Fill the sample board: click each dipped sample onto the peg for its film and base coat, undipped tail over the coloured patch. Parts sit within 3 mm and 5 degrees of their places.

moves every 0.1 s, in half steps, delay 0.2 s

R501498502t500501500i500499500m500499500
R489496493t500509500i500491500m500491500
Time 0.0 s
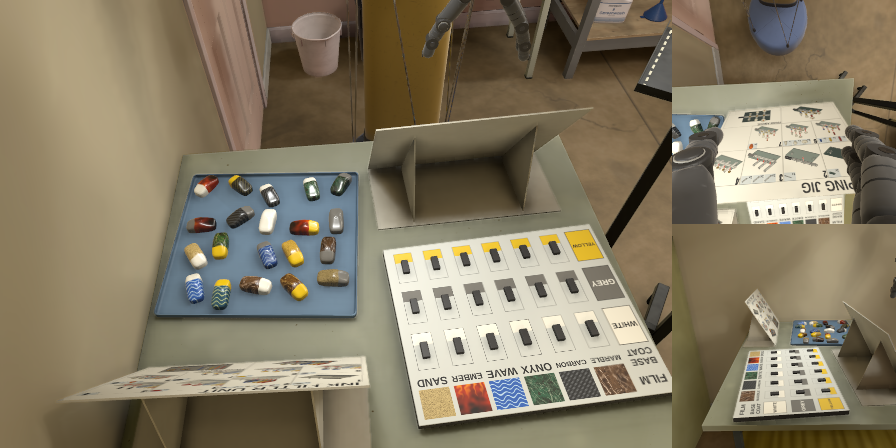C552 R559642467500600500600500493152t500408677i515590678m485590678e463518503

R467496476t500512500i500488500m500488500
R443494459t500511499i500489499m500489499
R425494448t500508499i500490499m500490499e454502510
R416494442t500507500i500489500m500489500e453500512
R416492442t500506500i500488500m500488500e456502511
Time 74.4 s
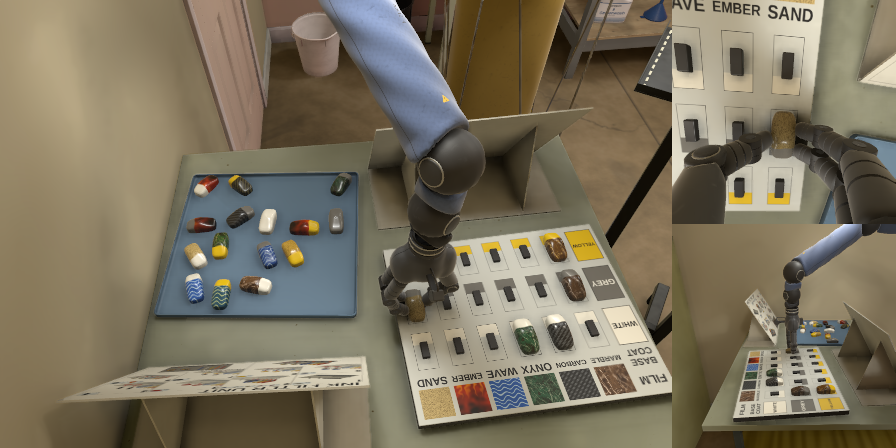C552 R524709365496600499401496488026t500474675i515523678m485523678e485570452

R501468502t500494501i500505500
R501456504500502500500t500496501i500504500m500504500
R483462516500510500500
R461474529500518500500
R441486542500522500500
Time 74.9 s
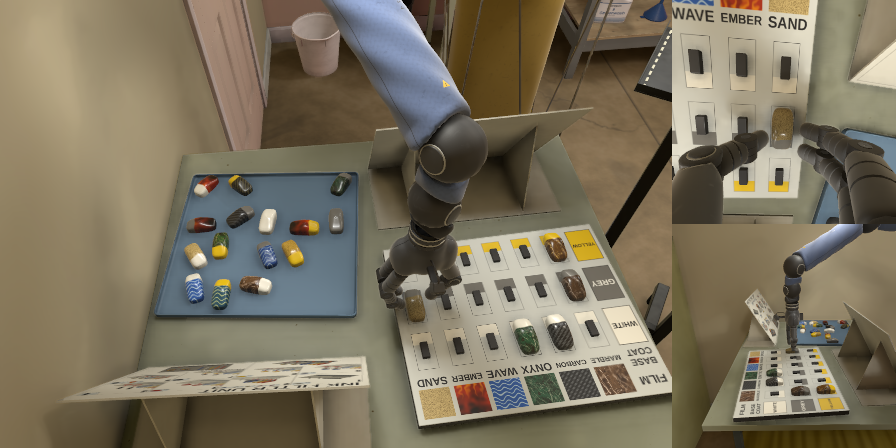C552 R522701367495600499400495492039t500468676i515530678m485530678e482566455

R426490552501526498500
R417494560501526498500
R410496563500526500500e436500559
R410496563500526500500e440500560
R410494564501526498500e438506566
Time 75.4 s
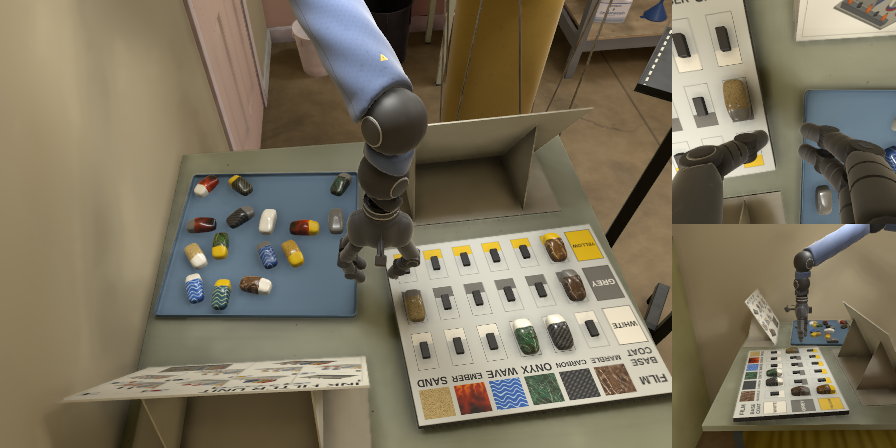C552 R502700380496600500401496515040t500468677i515530678m485530678e465566470

R412496565501526498500e440514569
R410496563500526500500
R408496562500526500500
R410496563500526500500
R410496564500526500500
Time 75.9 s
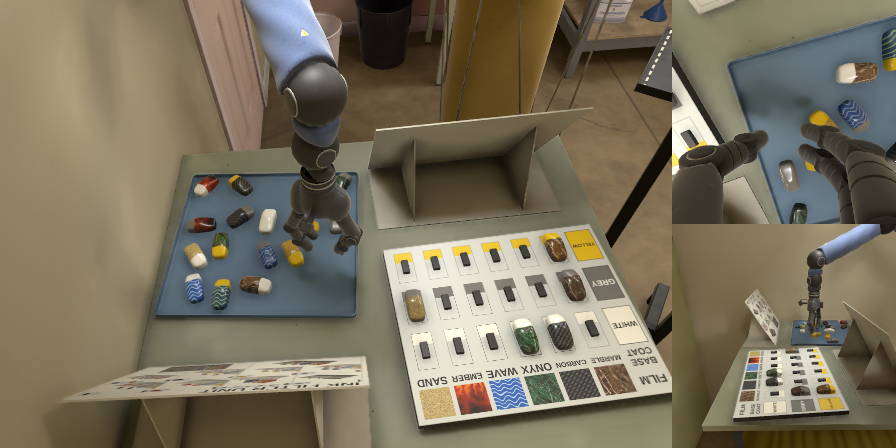C552 R479700395498600500407498536040t500468677i515530678m485530678e450567487

R410498564500526500500
R410498564500526500500e466508565
R410498564500526500500
R410498563500526500500
R413504561500526500500
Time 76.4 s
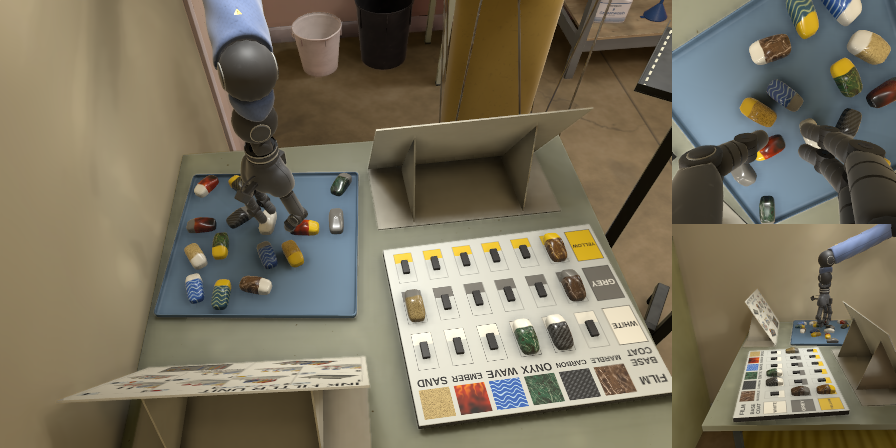C552 R454700412499600500419499558040t500468677i515530678m485530678e437570508

R423510554500526500500
R443516542500524500500
R466518526500520500500
R482516514500516500500
R496510505
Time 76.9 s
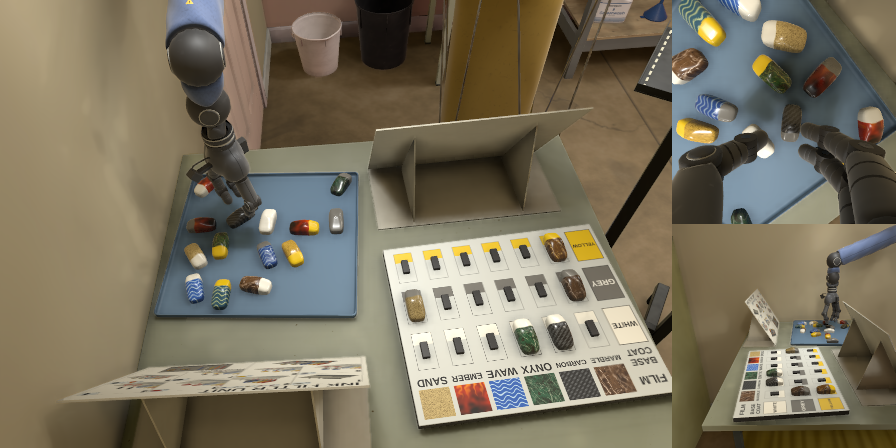C552 R433703426500600500435500576040t500468677i515530678m485530678e430574526

R501506502e500512494
R503502503499500502500e499512496
hold
hold
hold
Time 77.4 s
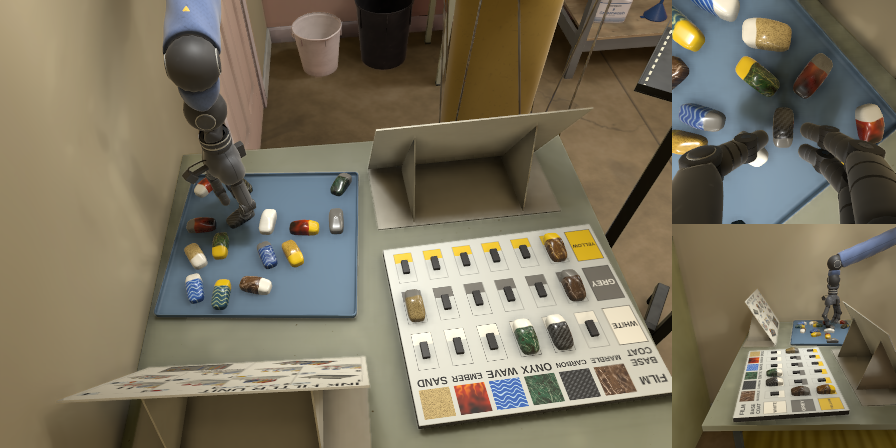C552 R432706427500600500439500579040t500468677i515530678m485530678e430577527

hold
hold
R504496501
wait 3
R500508500
R499520498500498500500
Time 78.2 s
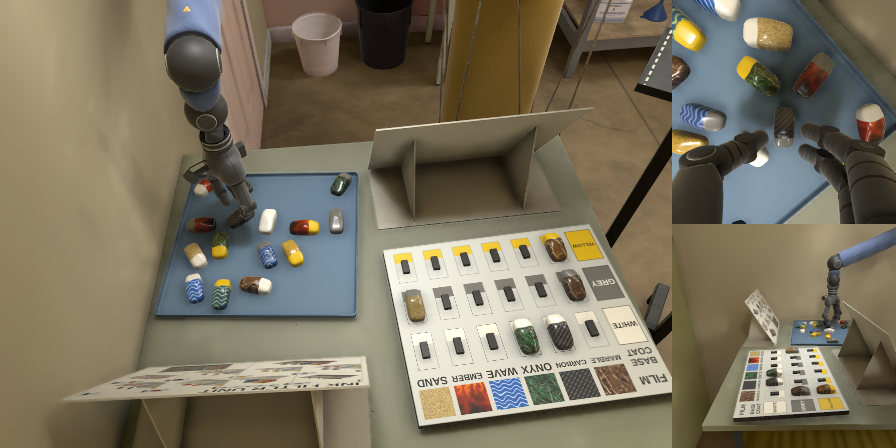C552 R432706427500600500439500579040t500468677i515530678m485530678e430577527

R500524500
R501522502
R501514504
R501506504
hold
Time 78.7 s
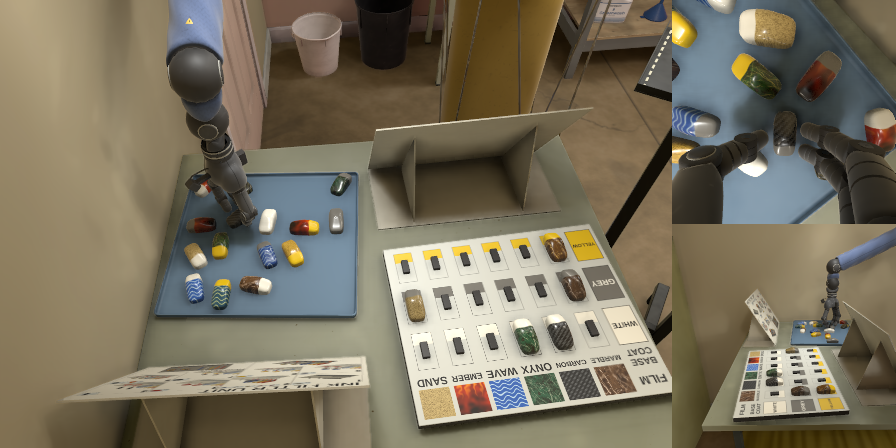C552 R432712426500600500438500578040t500468677i515530678m485530678e430578525

hold
hold
Rt500505500i500496500m500495500
hold
Rt500505500i500496500m500495500
Rt500505500i500496500m500495500
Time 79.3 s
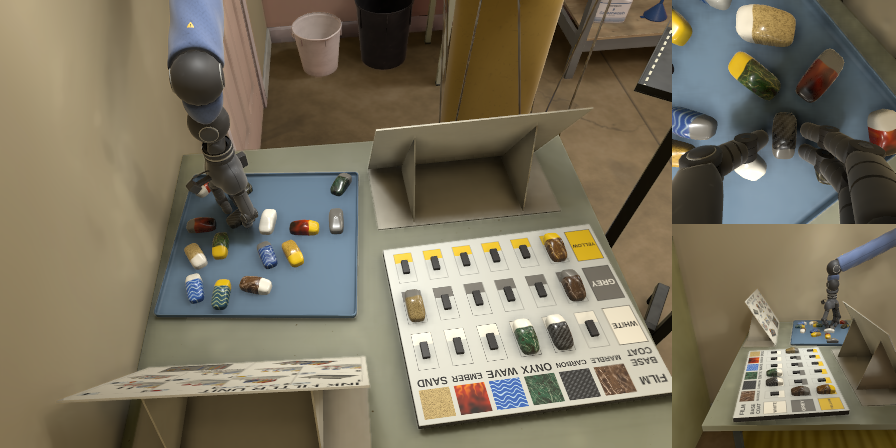C552 R432713426500600500438500578036t500470677i515529678m485528678e430578524

Rt500505500i500496500m500495500
Rt500505500i500496500m500495500
Rt500499500i500496500m500501500
Rt500505498i500497499m500496498
Rt500516494i500490497m500488496
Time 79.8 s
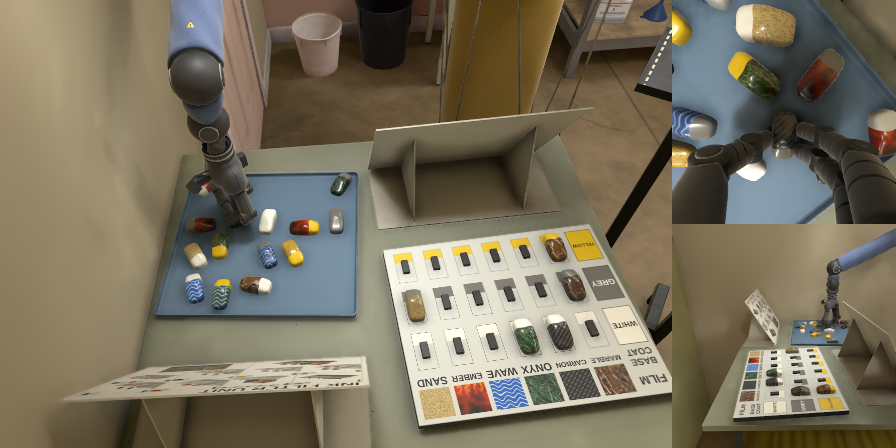C552 R432713427500600500438500578026t500475677i515524678m485524678e430578525

Rt500526489i500483494m500480493
R503494503t500527488i500481492m500479492
R503486503i500480492m500478492
R502472501
R502460501
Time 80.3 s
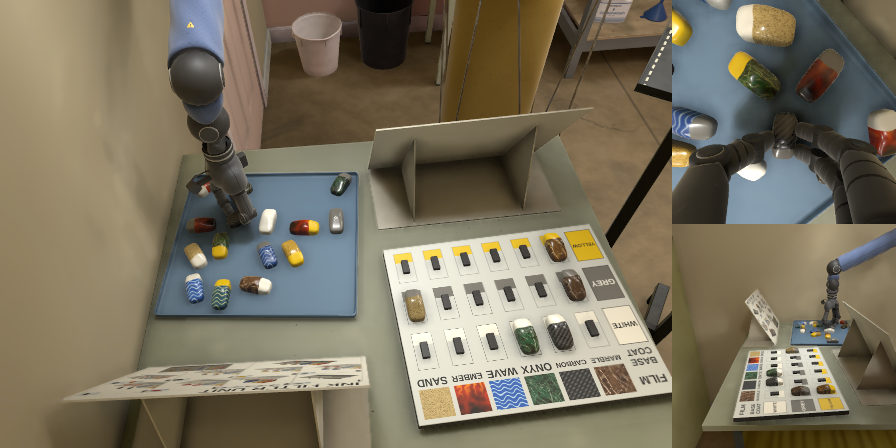C552 R432713427500600500438500578022t500478676i515523678m485523678e430578525

R515452498500496500500
R536452489500490500500
R562460480500486500500
R582470473502484501500e517486455
R598480467502482501500e523486440
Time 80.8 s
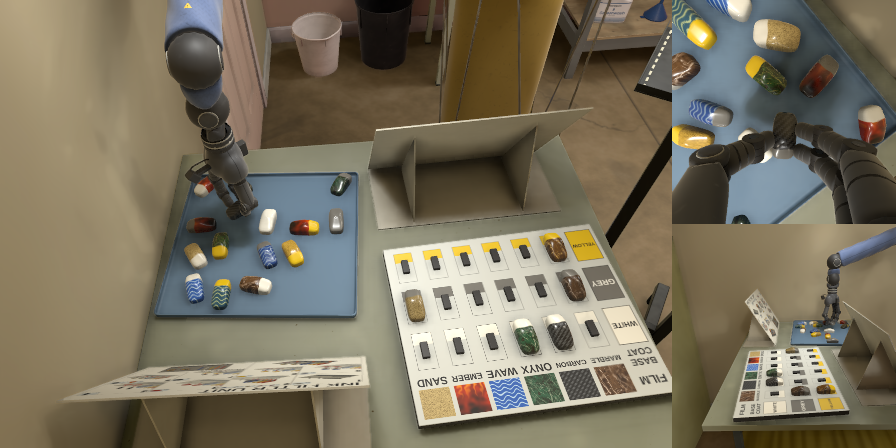C552 R436702425500600500434500575022t500478676i515523677m485522678e430576525

R605490465502480501500e523490438
R609496466500480500500e529494433
R609498466500482500500e532492430
R607496465500482500500
R610496464500482500500
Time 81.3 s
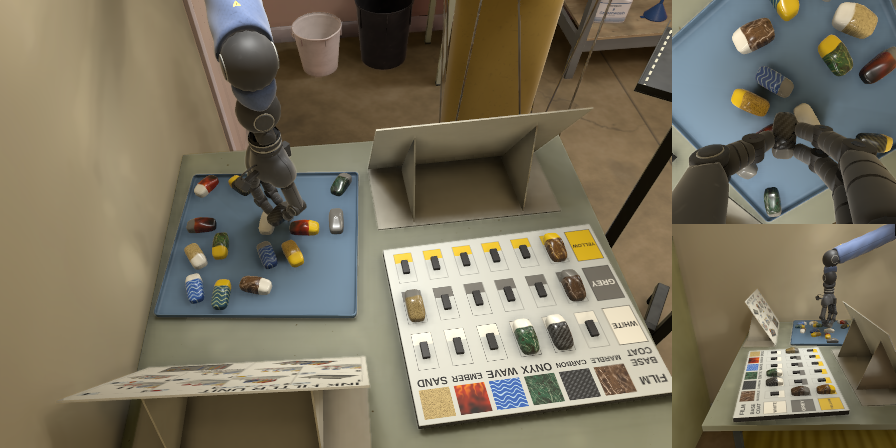C552 R463700415499600501422499563022t500478676i515523677m485522678e437572509

R611498466500482500500
R610496464500482500500
R611496464500480500500e550492424
R609498466500480500500
R609496466500482500500
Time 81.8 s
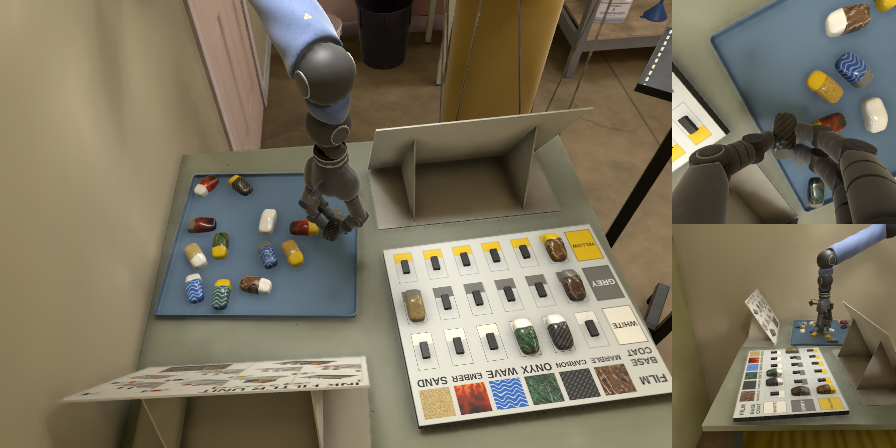C552 R490700406498600501413498550022t500478676i515523677m485522678e445571493

R609494466500482500500
R609496466500482500500
R609498466500482500500e573498424
R610496464500482500500
R610494464500482500500
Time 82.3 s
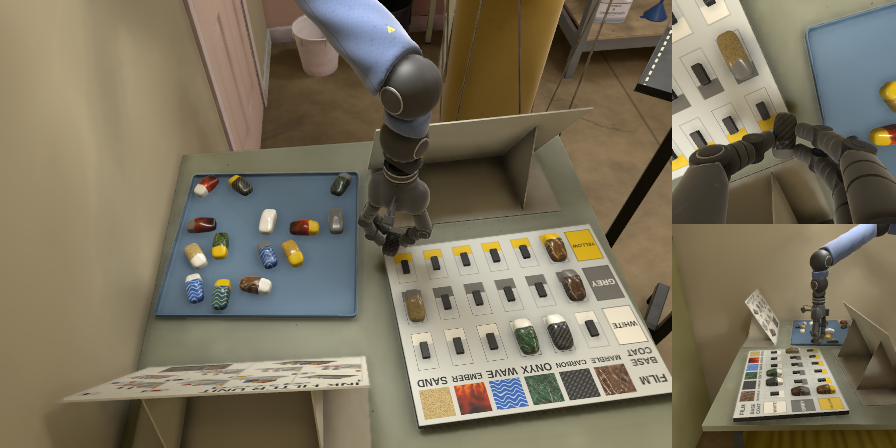C552 R519700395497600501406497534022t500478676i515523677m485522678e461570473

R609498466500480500500
R610498464500480500500
R607498465500482500500
R607496465498482499500e586498445
R609496466498482499500e589500448
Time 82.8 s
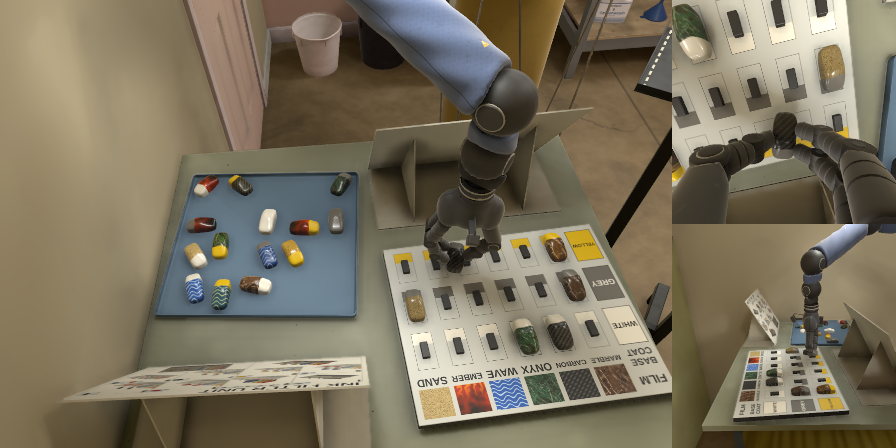C552 R551700384496600501401496515022t500478676i515523677m485522678e487570451

R611496464498482501500
R600502469499482502500
R584502473500480500500
R559506483498484499500
R533506492498488499500
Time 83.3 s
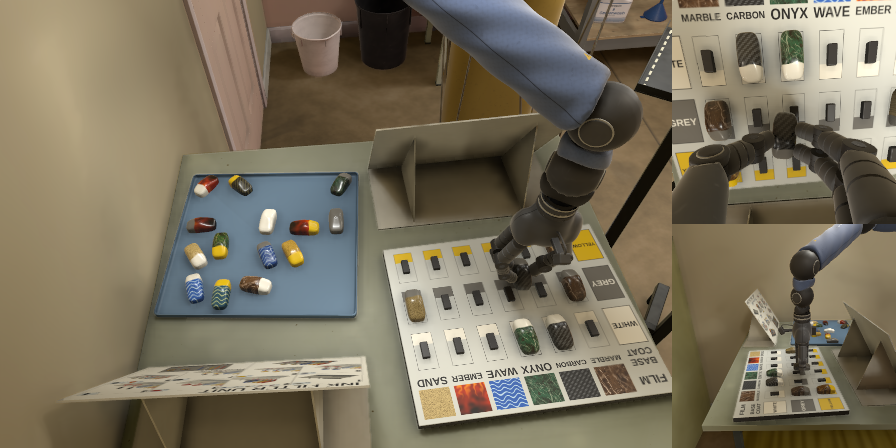C552 R577700375495600500400495499022t500478676i515523677m485522678e508570440

R513504497498492499500
R506502502
hold
R501498502
hold
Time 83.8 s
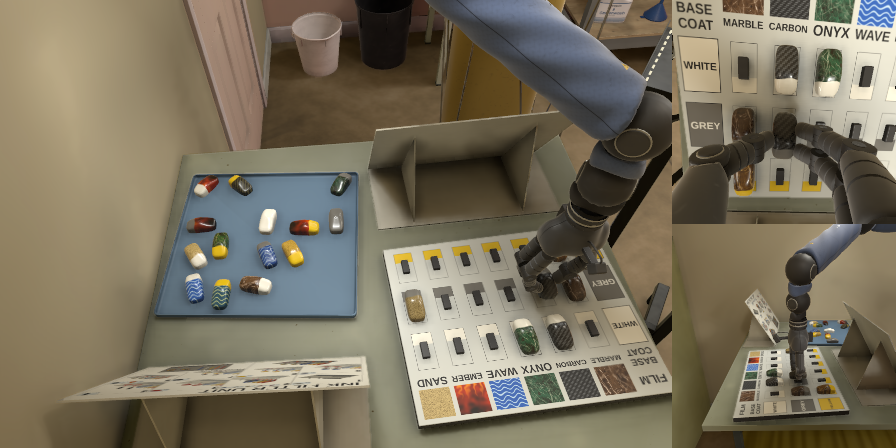C552 R586702372495600499401495489022t500478676i515523677m485522678e515571437

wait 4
R501498504
hold
hold
hold
R502508501
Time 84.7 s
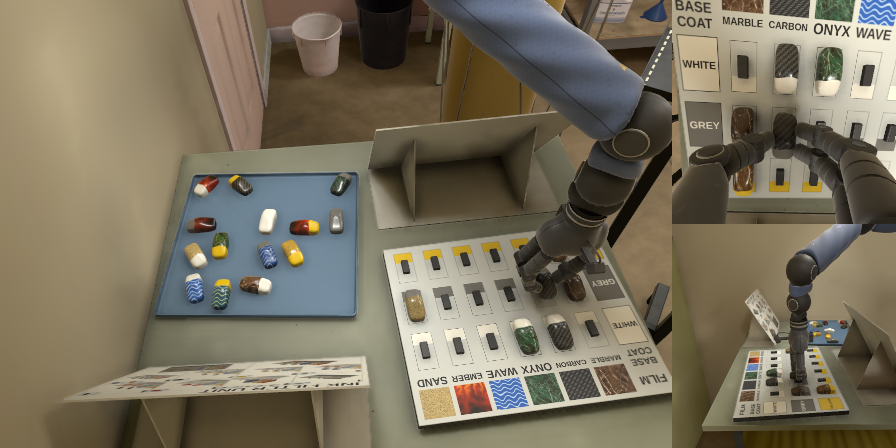C552 R585703372495600499401495489022t500478676i515523677m485522678e515571437

R504520501
R504524501
R503520503
R501516504
R501516502
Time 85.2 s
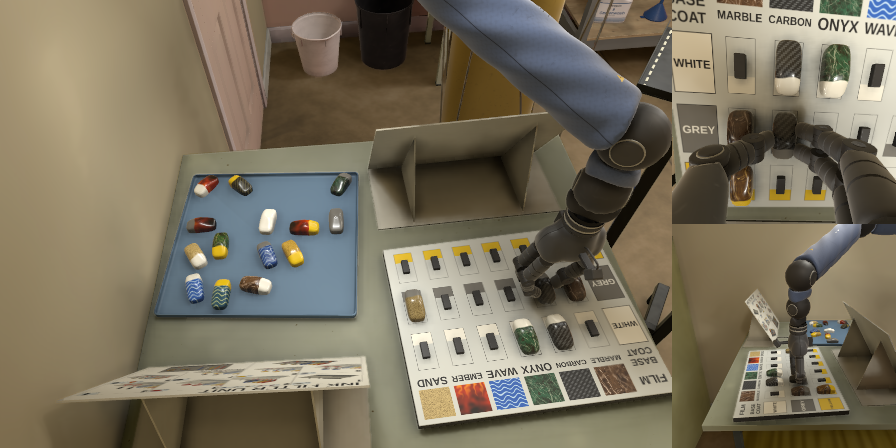C552 R586707372495600499401495489022t500478676i515523677m485522678e516574437

R501518502t500524490i500480492
R499526502
R499530502t500525489i500480493m500479492
R499530502
R499520502
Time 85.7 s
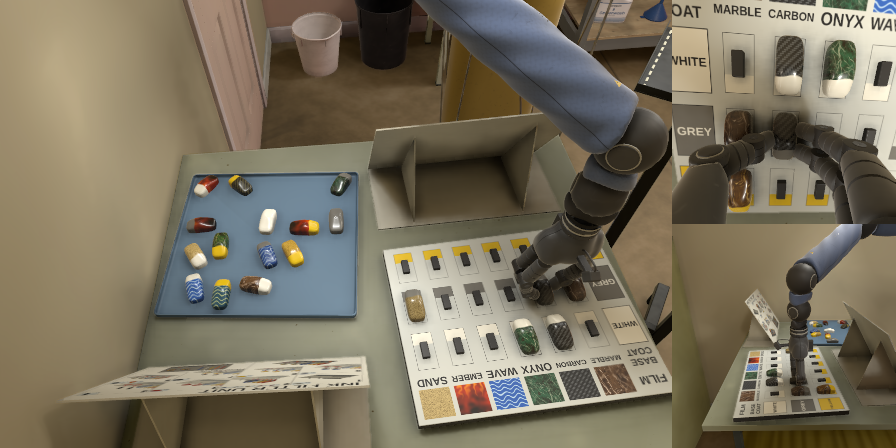C552 R586709372495600499401495489022t500479675i515523677m485523678e517576436

R499508502
R499500502
R499496502
R499494502
hold
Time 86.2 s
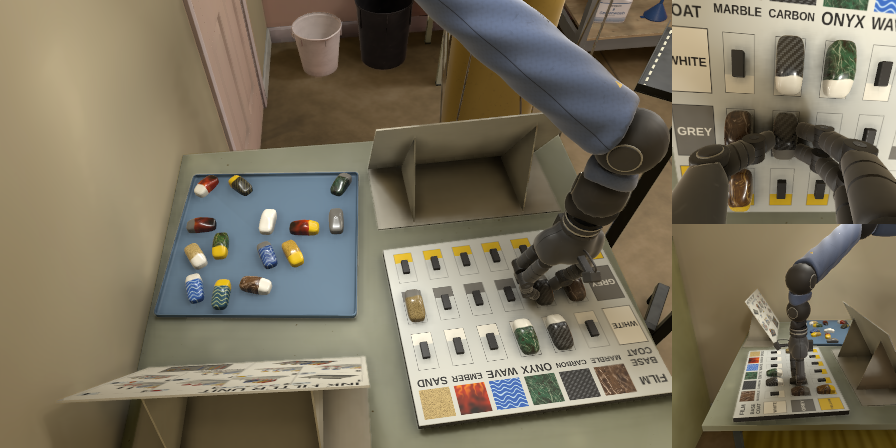C552 R586709372495600500401495489022t500479675i515524677m485524677e517576436

hold
hold
R502494501
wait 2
R500488500
R500482500
R502480501
R502480501
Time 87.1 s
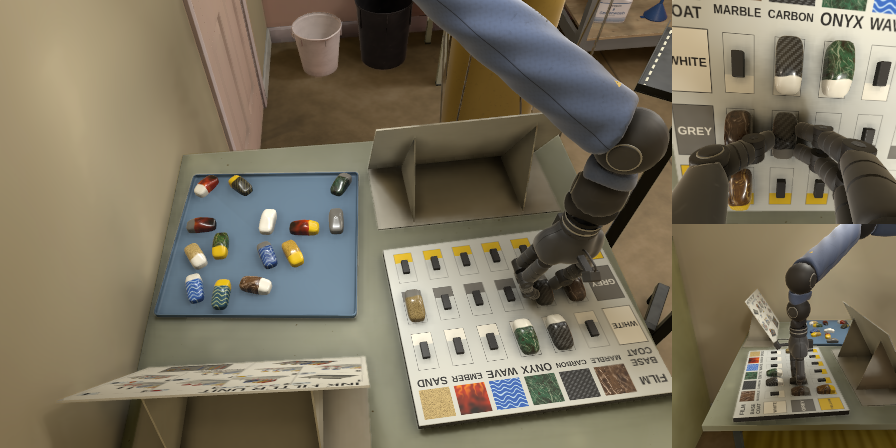C552 R586708372495600500401495489022t500478676i515523678m485522678e516575437

hold
R502480501
hold
Rt500527488m500481493
hold
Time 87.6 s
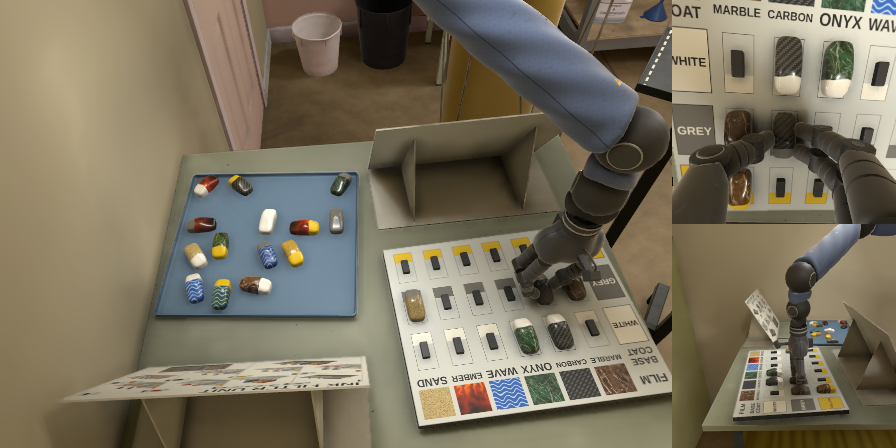C552 R585708372495600500401495489021t500478676i515522678m485522678e516575437

hold
R501488504499496502500
R500492508
R502498507500498500500
R503502505i500480492m500479492
R503510503
R503518503
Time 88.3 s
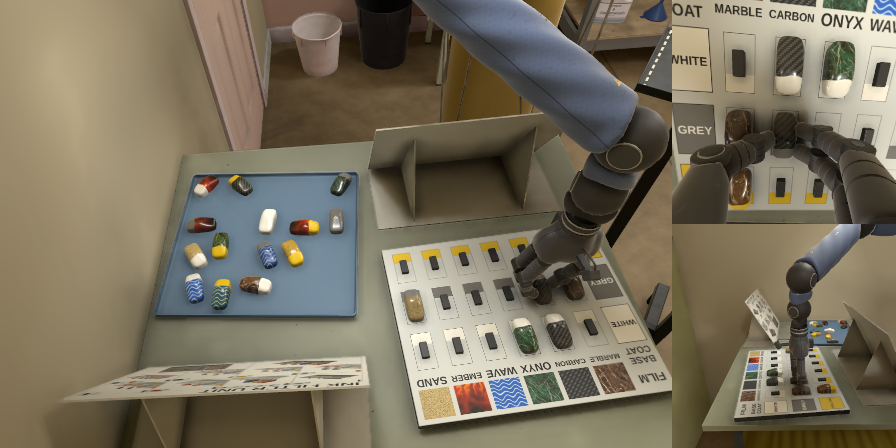C552 R585708372495600500401495488021t500479676i515523678m485522678e516575437

R503522503
R501522504
R501514504
R501502504
R501496504e502494501
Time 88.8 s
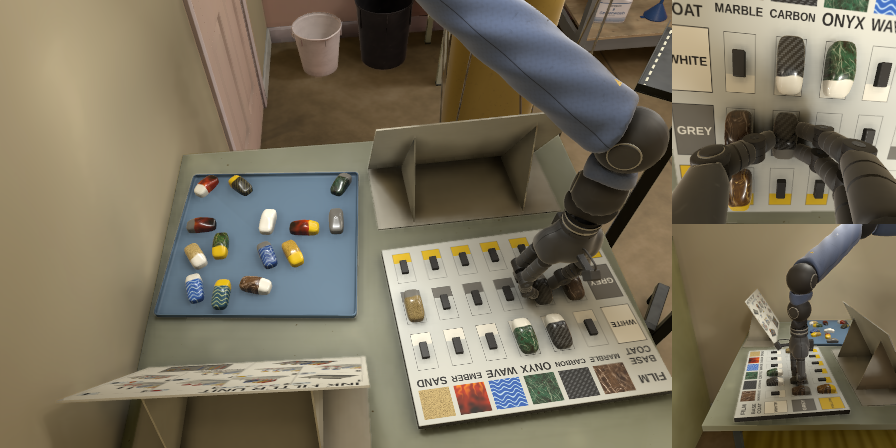C552 R585709372495600499401495487021t500479676i515523678m485523678e517575436

R501492504e500492500
Re496500501
hold
hold
hold
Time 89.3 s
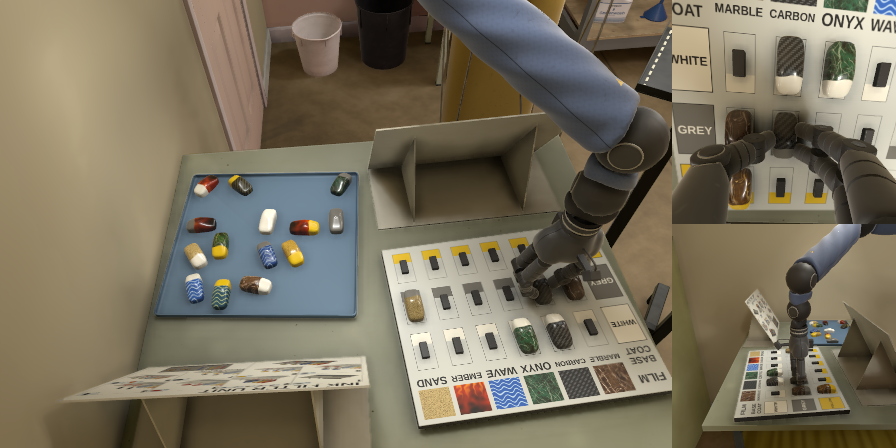C552 R585708372495600500401495487021t500479676i515523678m485522678e516574437

R503496503t500520492i500484495m500483495
Rt500507498i500495499m500494499
Rt500499500i500501500m500501500
Rt500498500i500502500m500502500
R503492503t500497499i500503499m500503499
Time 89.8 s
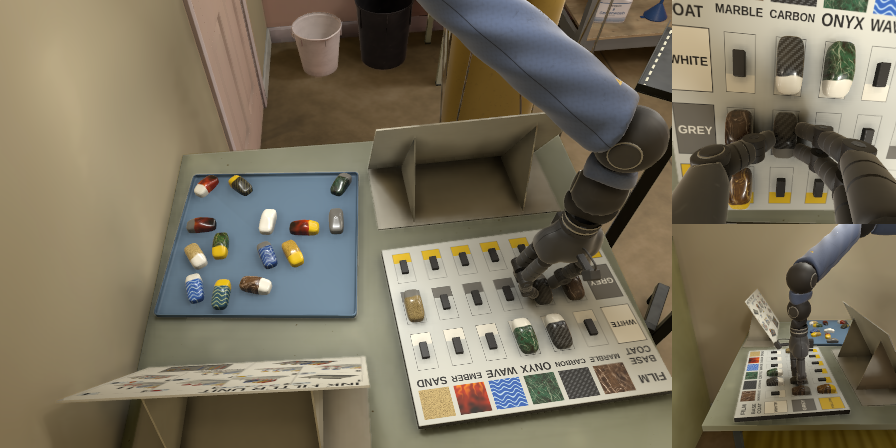C552 R585708372495600500401495487024t500478677i515524678m485523678e516574437

R501488502t500496499i500504499m500504499
R498482499500502494500t500492500i500506500m500506500
R496482499501504490500i500504500
R496486501
Rm500501500
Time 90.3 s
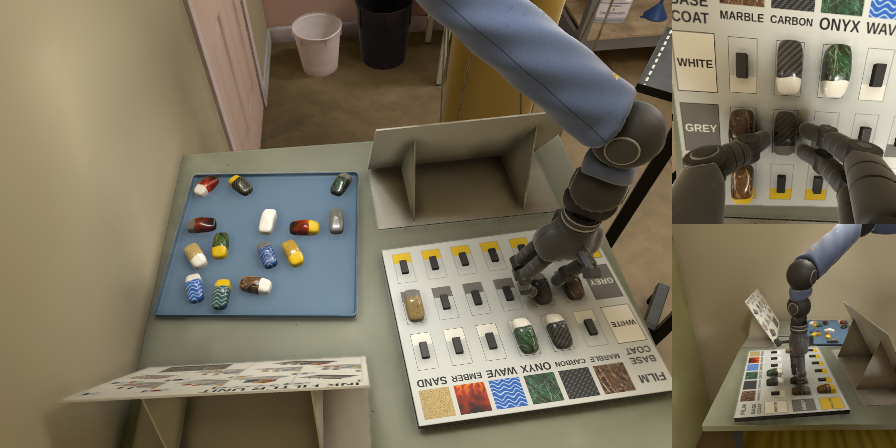C552 R585705372499600500401499489037t500470676i515530678m485530678e513573438

R504496501
hold
hold
hold
R501498502t500507500i500492500m500492500
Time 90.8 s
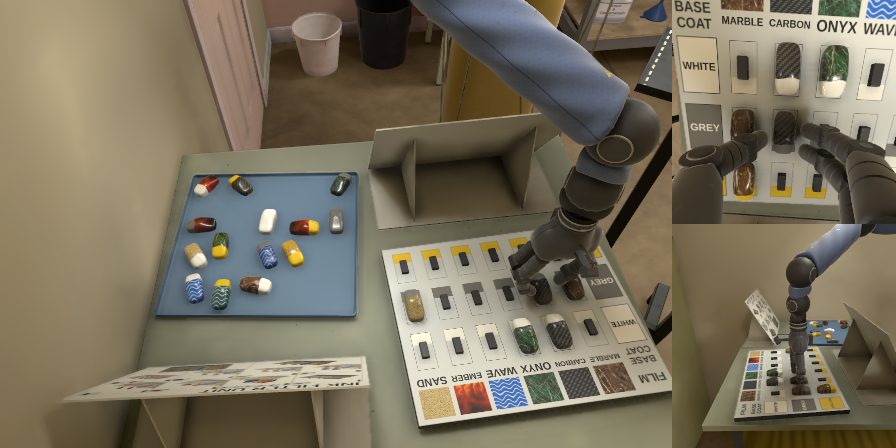C552 R585705372500600500401500489039t500469676i515531678m485530678e512573438

R501500502t500511500i500489500m500488500
R501502502t500511500i500489500m500488500
R501502502t500502499i500498499m500498499
R501504502t500510496i500492497m500492497
R501508502t500502500i500498500m500498500
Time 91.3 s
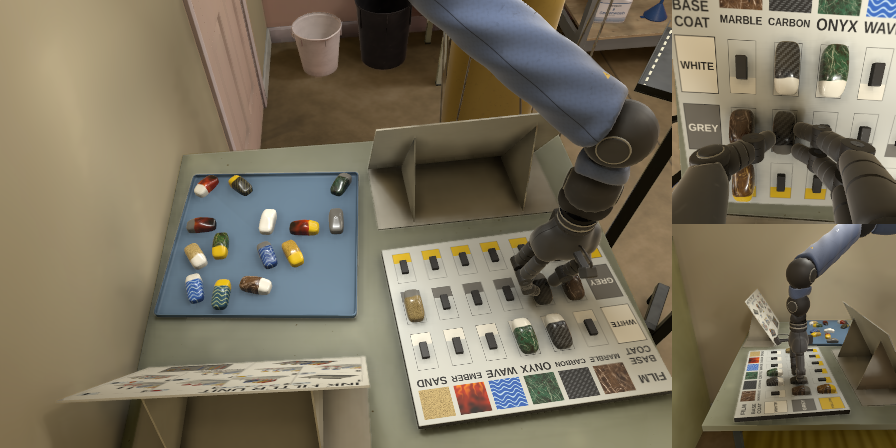C552 R585706372500600500401500489018t500479676i515520678m485519678e512573438

R501512502t500508498i500493499m500493499
R501520502t500503500i500498500m500497500
R503524503t500502500i500499500
R503528503
R499528502m500497500
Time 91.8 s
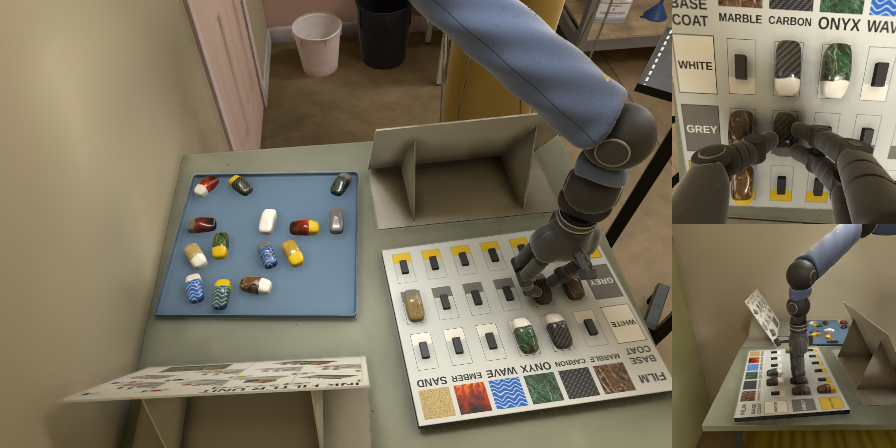C552 R585707372500600500401500489015t500481675i515519677m485518677e513574438

R495526503
R495518503
R499508504
R501502502
R501496502
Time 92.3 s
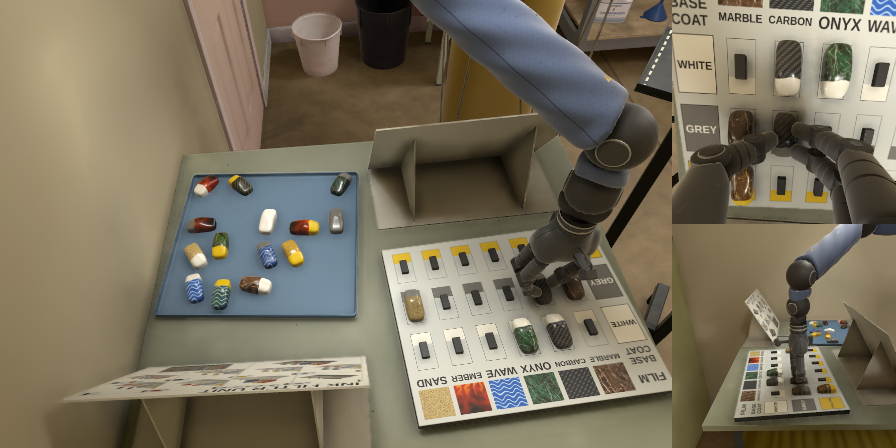C552 R585707372499600500401499489015t500481675i515519677m485518677e513575438

hold
hold
R501500504m500498500
R501502502t500501500m500499500
Rt500499500i500501500m500501500
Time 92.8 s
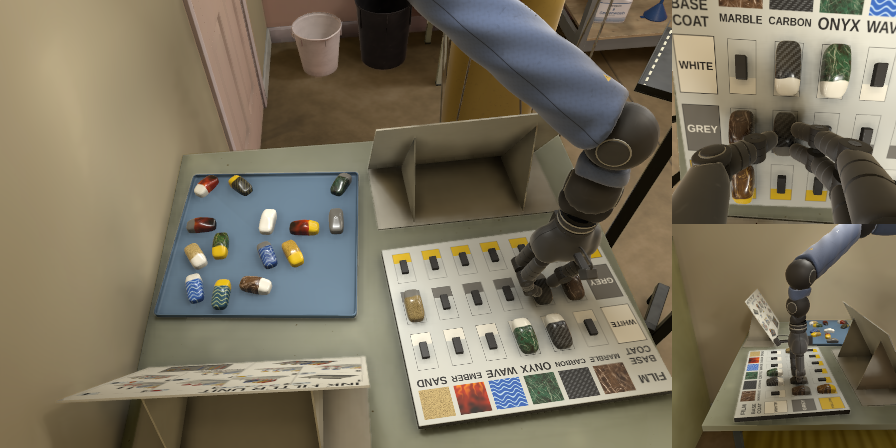C552 R585706372500600500401500489015t500481676i515518677m485518678e513574438

Rt500497500i500502500m500502500
R501496502t500496500i500504500m500504500
R501488502t500495500i500505500m500505500
R501470502t500490500i500510500m500511500
R499456504500502500500t500492501i500509501
R483466510500514500500t500494501
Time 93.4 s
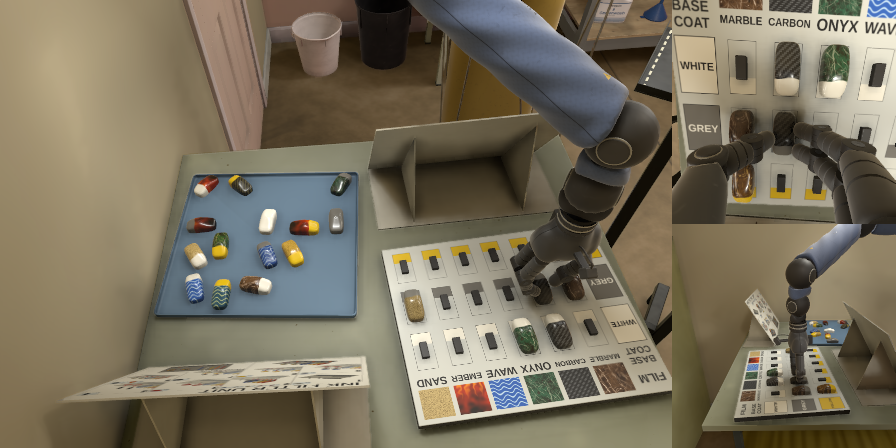C552 R585705372500600500401500489024t500476676i515522677m485522678e512574438

R462486519500526500500
R436498528500534500500
R421498532500536500500t500499500
R413496536500536500500
R411496538500536500500e428504543
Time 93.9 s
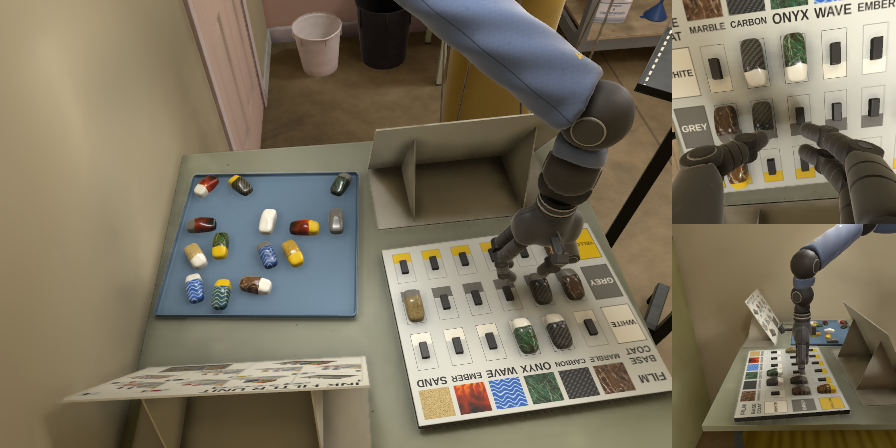C552 R574700376500600500400500509039t500469677i515530678m485530678e502571443

R408496539500538500500
R409496537502538501500
R407496537502538501500
R406500539502536501500
R406498539500536500500
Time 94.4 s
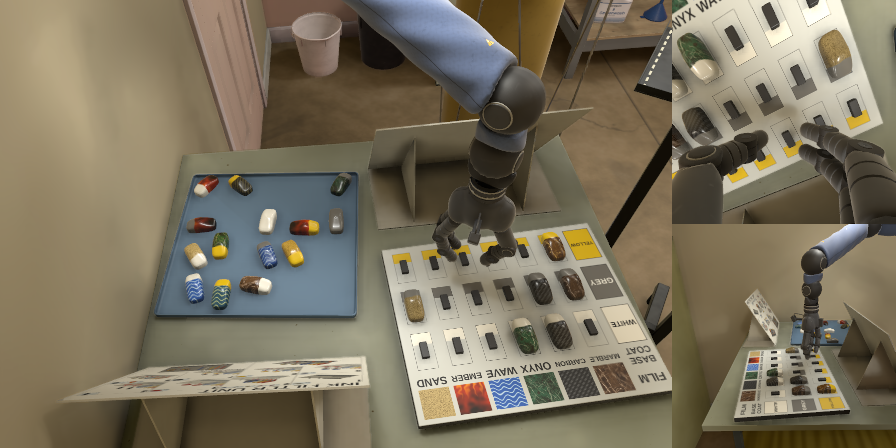C552 R549699386500600500410500543040t500468676i515530678m485531678e481572456

R408496539499536502500e437502557
R408498539501538502500
R408498539502538501500
R408500539500536500500
R407494537499536502500
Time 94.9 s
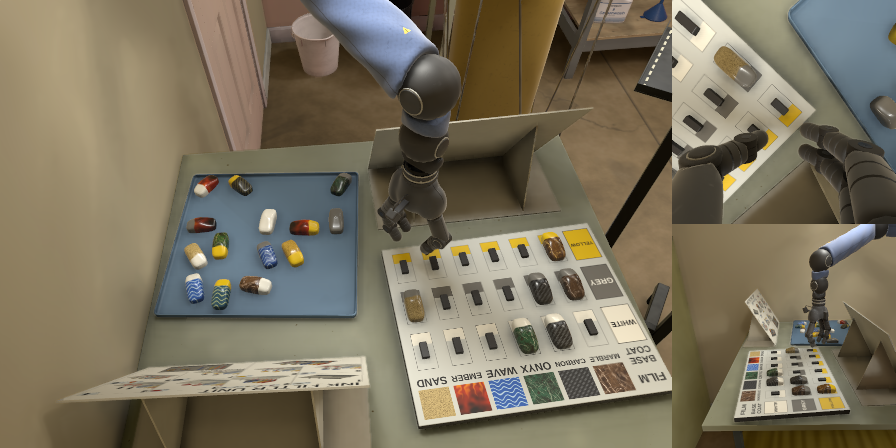C552 R523700396500600500431500572040t500468676i515530678m485531678e462573472

R406496539499538502500
R408496539500536500500
R408496539500536500500
R406498539501538502500
R406502539501538502500e468500557
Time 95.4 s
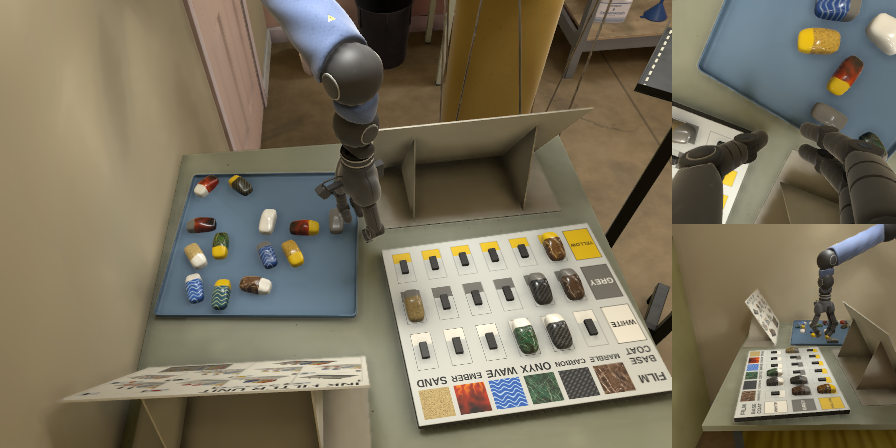C552 R497700406501600500459501591040t500468676i515530678m485531678e446576492

R411504536500536500500e470498556
R423508533500536500500
R439514527499536502500
R462520519499530502500
R483518508499520502500
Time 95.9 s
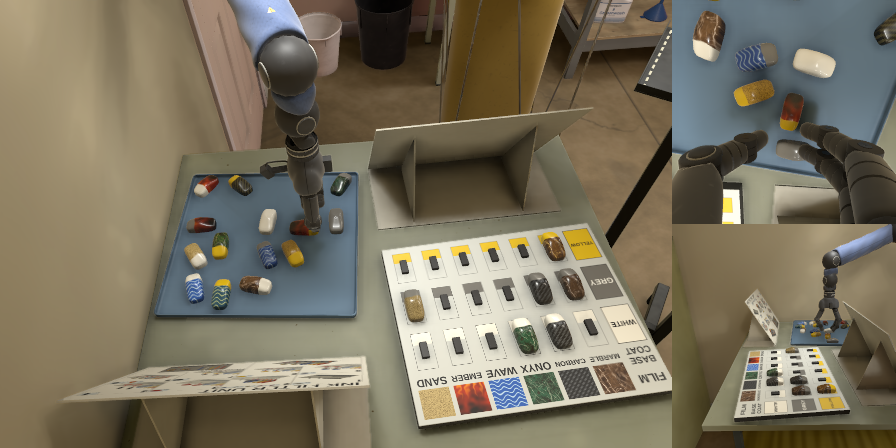C552 R472703416500600500497500600040t500468676i515530678m485531678e436577511

R495512503499510502500
R501506502500504500500
hold
hold
R501496502
